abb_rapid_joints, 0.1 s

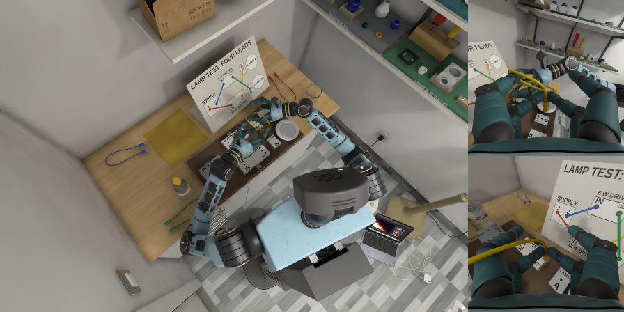R joints 22 33 -22 104 78 -52 53, 559 -79 207, 48 80 -37, 85 -52 -2, 66, tips 19 -41 131, 19 41 131, -19 9 127, -19 -9 127. L joints 13 30 -30 133 58 -37 87, 439 -30 314, 47 -88 -5, -86 -47 22, 66, tips 19 42 131, 19 -41 131, -19 -9 126, -19 8 126. Torso joints 826. Base. Camera 44 251 1260, 32 -15 -94, -41 -91 0
T_ROB_R: MoveAbsJ [22.3,32.9,-22.2,103.8,78.5,-51.7,52.7], vmax, fine, tool0;
T_ROB_R: g_MoveTo 66.2;
T_ROB_R: Set_thumb [18.6,-41.3,131.2];
T_ROB_R: Set_index [18.6,41.1,131.2];
T_ROB_R: Set_middle [-18.6,8.9,126.9];
T_ROB_R: Set_ring [-18.6,-8.5,127.4];
T_ROB_L: MoveAbsJ [13.4,30.3,-29.9,132.5,58.0,-36.9,87.5], vmax, fine, tool0;
T_ROB_L: g_MoveTo 66.4;
T_ROB_L: Set_thumb [18.6,41.7,130.9];
T_ROB_L: Set_index [18.6,-40.9,131.4];
T_ROB_L: Set_middle [-18.6,-8.5,126.2];
T_ROB_L: Set_ring [-18.6,8.5,126.3];
Set_torso [825.7];
Set_base [0.0,0.0,0.0];

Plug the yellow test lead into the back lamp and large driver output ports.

T_ROB_R: MoveAbsJ [21.5,31.9,-20.5,97.3,86.1,-52.3,41.0], vmax, fine, tool0;
T_ROB_R: g_MoveTo 66.1;
T_ROB_R: Set_thumb [18.6,-41.5,131.2];
T_ROB_R: Set_index [18.6,41.4,131.2];
T_ROB_R: Set_middle [-18.6,-4.6,119.2];
T_ROB_R: Set_ring [-18.6,5.8,119.6];
T_ROB_L: MoveAbsJ [1.9,24.1,-34.5,130.3,38.7,-28.3,82.9], vmax, fine, tool0;
T_ROB_L: g_MoveTo 66.5;
T_ROB_L: Set_thumb [18.6,41.8,131.0];
T_ROB_L: Set_index [18.6,-40.7,131.0];
T_ROB_L: Set_middle [-18.6,4.2,119.1];
T_ROB_L: Set_ring [-18.6,-4.3,119.1];
Set_base [0.0,0.1,0.0];
